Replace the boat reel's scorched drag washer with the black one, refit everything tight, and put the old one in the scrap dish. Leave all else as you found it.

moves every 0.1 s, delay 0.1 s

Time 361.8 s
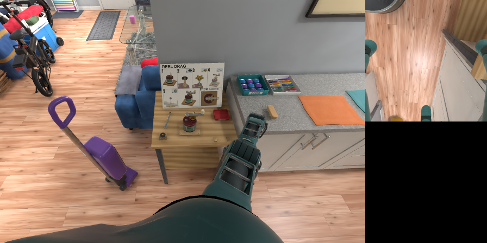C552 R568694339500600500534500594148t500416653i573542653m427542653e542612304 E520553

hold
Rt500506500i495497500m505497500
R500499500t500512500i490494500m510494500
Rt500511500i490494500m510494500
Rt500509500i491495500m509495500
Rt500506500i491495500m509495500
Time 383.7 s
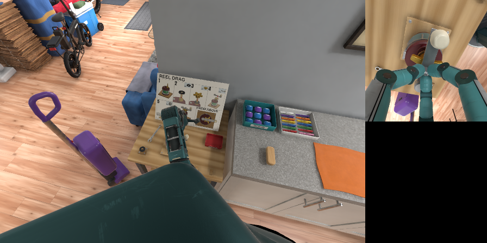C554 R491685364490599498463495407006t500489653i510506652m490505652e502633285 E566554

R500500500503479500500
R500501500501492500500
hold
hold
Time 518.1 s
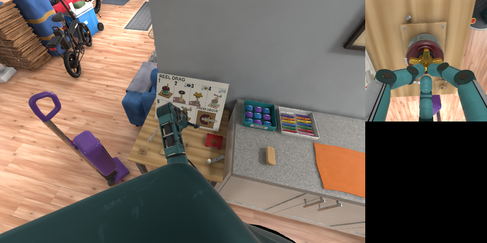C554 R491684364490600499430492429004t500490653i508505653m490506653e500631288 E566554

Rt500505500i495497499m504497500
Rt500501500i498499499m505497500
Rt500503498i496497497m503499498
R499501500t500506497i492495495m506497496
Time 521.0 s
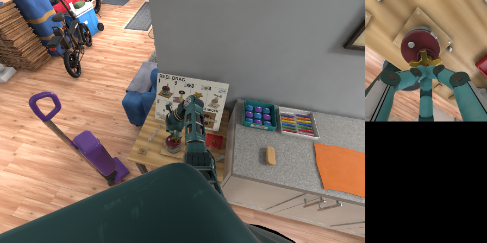C554 R491684364497600499597502476000t500494652i505503652m494503651e511627295 E566554

R500503499499559499500
R500502499499554499500
R499502499500545499500
R499503500501531499500
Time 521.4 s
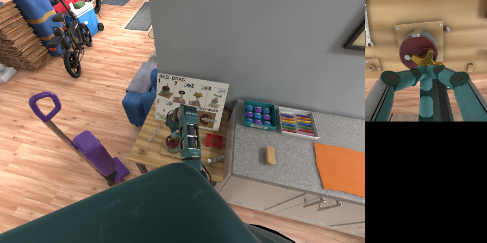C554 R491684364497600499555501417000t500494652i505503652m494503651e508634285 E566554

R499503500501515499500
R500502499500505500500
hold
hold
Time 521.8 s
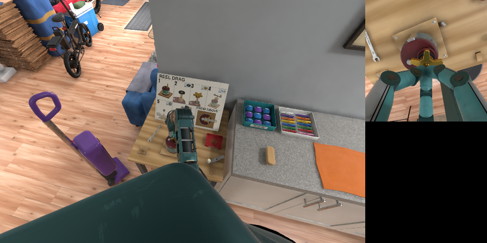C554 R491684364498600500543501410000t500494652i505503652m494503651e507635284 E566554

Rt500502499i497498498m502499499
R500501499t500499500i501501500m499501501
R500499499t500496500i504502500m495503501
R500497500t500495500i505503500m495503501
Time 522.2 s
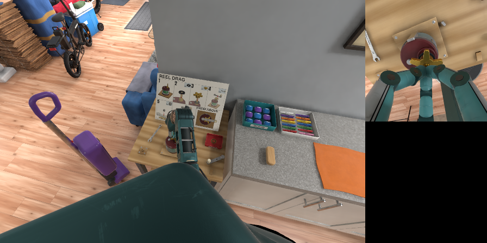C554 R491684364498600500543501410000t500492652i506504652m493504652e507635283 E566554

R500495500t500495500i505503500m495503500
R500493501t500493500i507504500m493504500
R500495500t500494500m495503500
hold
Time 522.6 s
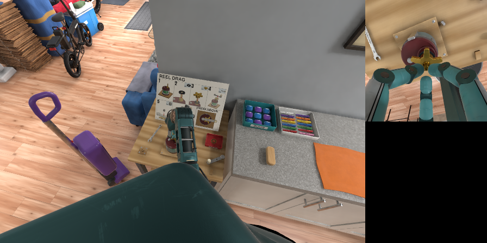C554 R491682364498600500543501410014t500485652i513508652m486508652e507635283 E566554

hold
hold
R501502500500486500500
R501503500500472500500
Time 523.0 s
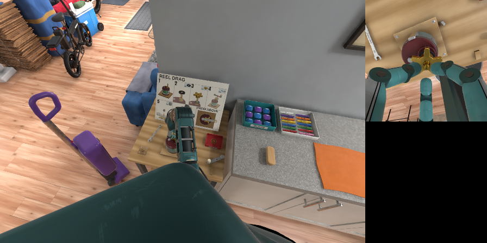C554 R491682364498600500549501413018t500483652i515509652m485509652e508635284 E566554

R501502500501460500500
R500502500501454500500
R500501501501451500500
R500501501501450501500
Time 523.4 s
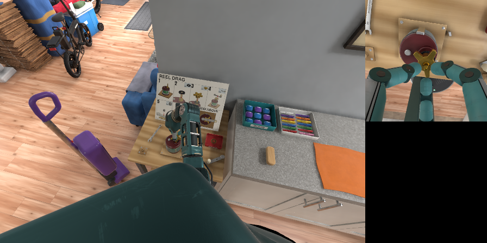C554 R491683364498600500586501450018t500483652i515509652m485509652e510632288 E566554

R500500501502450501500
R501501500504450500500
R501501500505450500500
R500501499505451499500
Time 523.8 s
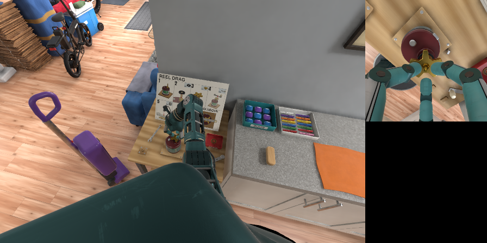C554 R491684364498600503596502527018t500483652i515509652m485509652e511620301 E566554

R499500499505457499500
R499501499504464499500
R500502500503479499500
R500502500501492499500
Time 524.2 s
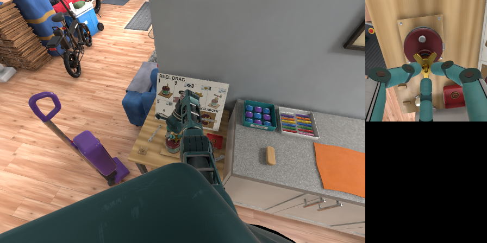C554 R491684364496600507573498568018t500483652i515509652m485509652e509614306 E566554

hold
R500500500500500500500
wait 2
Rt500505500i496498500m504498500
hold
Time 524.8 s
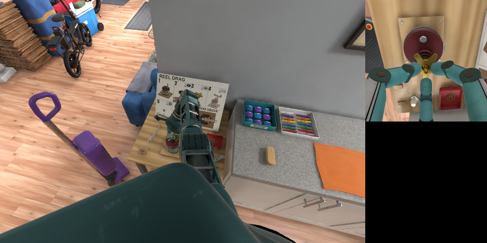C554 R491685364496600508571497570018t500483652i515509652m485509652e509612308 E566554

Ri496498500m504498500
Rt500505500i496498500m504498500
Ri496498500m504498500
Rt500505500i496498500m504498500
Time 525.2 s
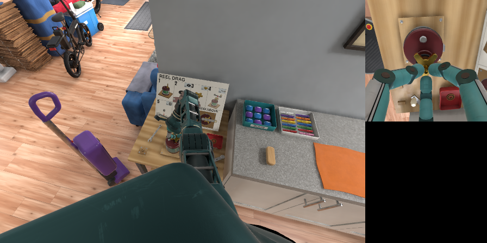C554 R491685364496600508571497570006t500489652i510506653m490506652e509612308 E566554

Rt500505500i496497500m504498500
Rt500499500i496497500m504497500
Rt500502498i497498498m503498498
Rt500505496i494496495m507496495
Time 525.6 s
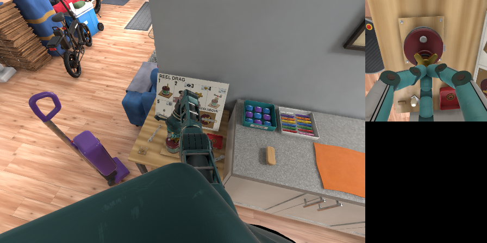C554 R491685364496600508571497570001t500491653i507504653m492505653e509612308 E566554

R500501500t500506497
R500501500
R500501500499507500500t500504499i495497498m504498498
R500502500498519500500
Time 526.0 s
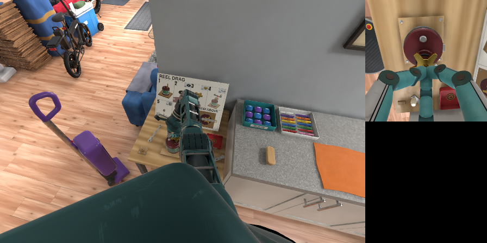C554 R491685364496600508571497570000t500494651i505503651m495503651e509612308 E566554

R500502501497529500500
R500502501497533500500i495497497m504497498
R500502500497527500500
R500503500498515501500
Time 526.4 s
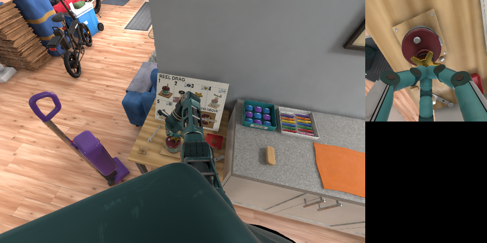C554 R491684364499600504594499535000t500494652i505503651m494503651e510619303 E566554

hold
R500503500500501500500
hold
hold
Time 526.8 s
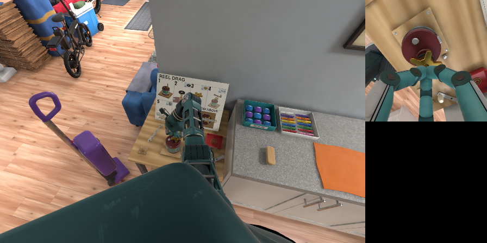C554 R491684364499600504595500531000t500494652i505503651m495503651e510620302 E566554

R500500501
hold
hold
hold
R500500500
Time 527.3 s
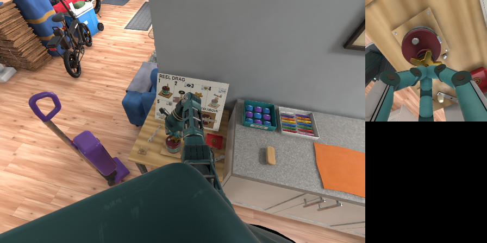C554 R491684364499600503595500530000t500494652i507504652m494503651e510619302 E566554

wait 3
Rt500503497m504498497
Rt500500499i497498498m500500499
Rt500497500i501501500m497502501
Rt500492500i506504500m492505501
Rt500489500i508505500m491505501
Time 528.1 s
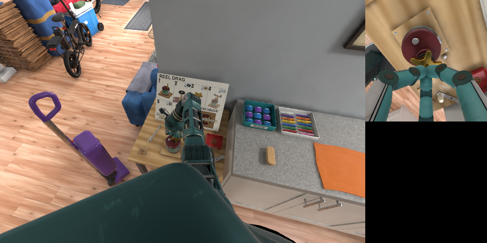C554 R491684364499600504595500530002t500491652i508505652m492505652e510620302 E566554

hold
Rt500496501
R500501500
R500502500
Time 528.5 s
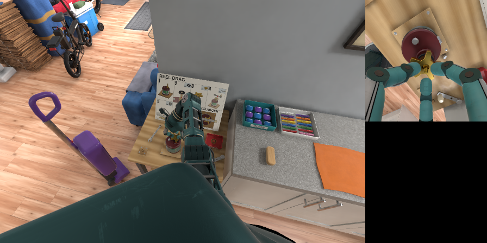C554 R491684364499600504595500530020t500481652i515509652m484509652e510620302 E566554

R500502500
hold
R500501499t500501500m501499500
hold
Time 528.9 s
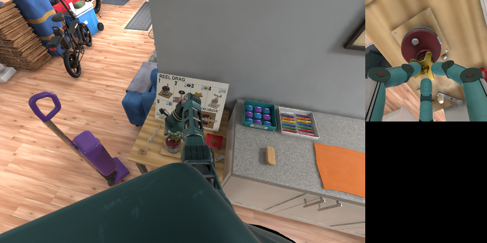C554 R491685364499600504595500530020t500482653i515509652m484509652e510620302 E566554

hold
hold
Rt500503500i498499500m502499500
Rt500505500i496498500m504497500
R501499500t500505500
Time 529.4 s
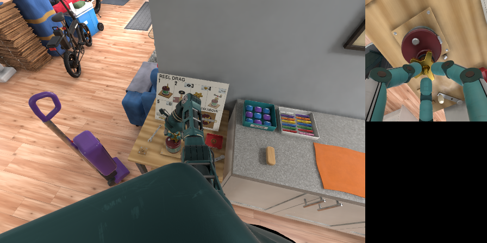C554 R491685364499600504595500530015t500485653i514508652m486508653e510620302 E566554

Rt500505500i496498500m505497500
Rt500505500i496498500m505497500
Rt500505500i496498500m505497500
Rt500505500i496498500m505497500
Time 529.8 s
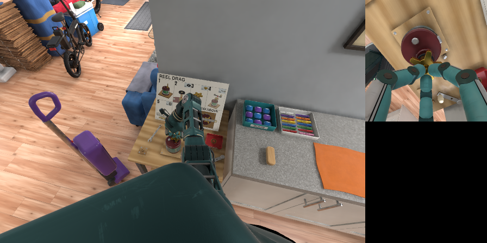C554 R491685364499600504595500530004t500490653i510506652m492505653e510620302 E566554

Rt500500499i496498500m501499499
Ri496498500
R500501501t500505498i497498498m505497497
Rt500508497i495497496m508495496
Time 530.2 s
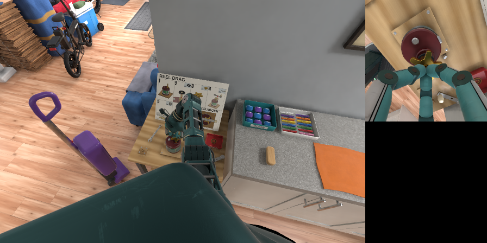C554 R491685364499600504595500530002t500491653i507504653m492505653e510620302 E566554

Rt500507498i497498497m507496497
Rt500506497i496498497m508495496
Rt500506497m508495496
Rt500506497i496498498m508495495
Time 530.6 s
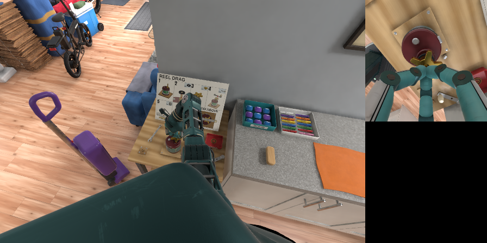C554 R491685364499600504595500530000t500494652i506503650m495503652e510620302 E566554

Rm507495496
Ri496498498m506496497
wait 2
R500502501498500499500t500502499i498499499m503498498
R500501501497500499500t500501500i499500500m500500499
R500500501497500499500t500499500i501500500m499501500
R501498501t500498500i502501500m498501500
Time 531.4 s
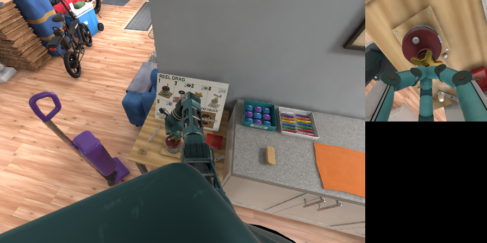C554 R491684364500600502595500530000t500494652i506503651m495503652e510618304 E566554

R502490501500503500500t500497500i503502500m498501500
R504483501500507500500t500496500i503502500m497502500
R508488501500517500500t500491500i509505501m492505500
R512499503500526500500t500488500i512507501m489506500
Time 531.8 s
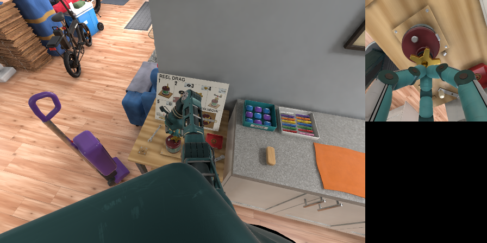C554 R492680365500600500597500524003t500490652i509505651m492505652e511619302 E566554

R515507503500532501500t500490500i509505501
R515508504500533500500i505503501
R515508504500533500500
R515507504500533500500
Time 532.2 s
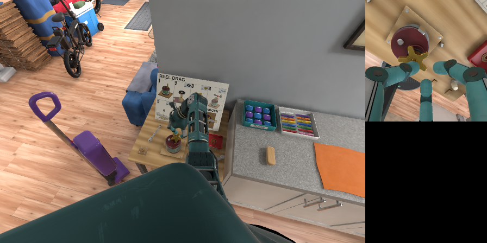C554 R497682366500600500599500485025t500479652i518511652m482510652e513624297 E566554

R515507504501533500500
R515508504501533500500
R515508504501533500500
R515508504500533500500
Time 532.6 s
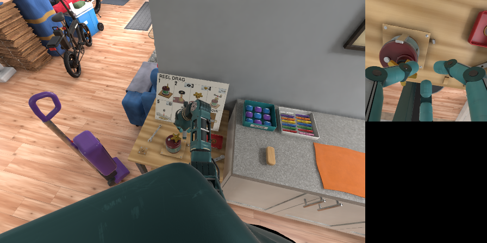C554 R503685368500600500582500442026t500479652i519511652m482511652e515629292 E566554

R514507504500530499500
R512506504500526499500
R508509502501519499500
R505512501500512500500
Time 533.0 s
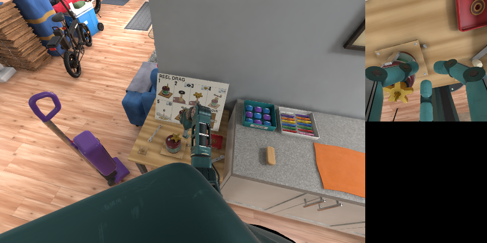C554 R509688370500600500547500412026t500479652i519511652m482511652e514632288 E566554

R502509500500506500500
hold
hold
hold
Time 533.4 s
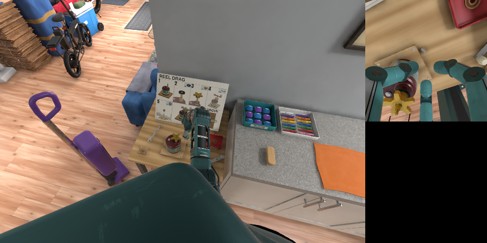C554 R510691370500600500540500408026t500479652i519511652m482511652e514632288 E566554

R500502499
R500508500e500508500
R500516500e500517500
R500523500e500523500
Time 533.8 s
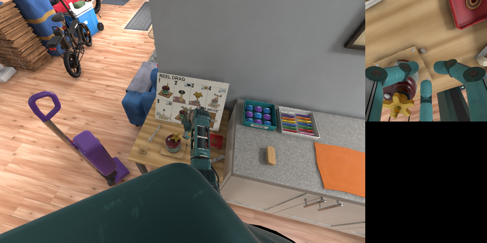C554 R510691370500600500540500408026t500479652i519511652m482511652e514632288 E566554

R500528500e500523500
R500527500e500523500
R500524500e500523500
R500521500e500523500
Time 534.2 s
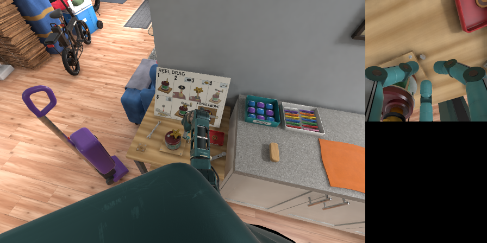C554 R510693370500600500540500408026t500479652i519511652m482511652e514632288 E566554

R500521500e500522500
R500517500e500522500
R501510500e500517500
hold
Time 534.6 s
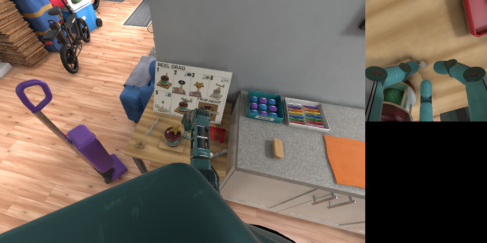C554 R510692370500600500540500408026t500479652i519511652m482511652e514631288 E566554

R500500500
hold
hold
R500509499
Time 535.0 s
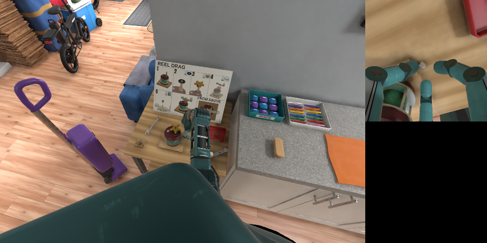C554 R510691370500600500540500408026t500479652i519511652m482511652e514632288 E566554

R500518498
R500519498
R500513500
R499509500
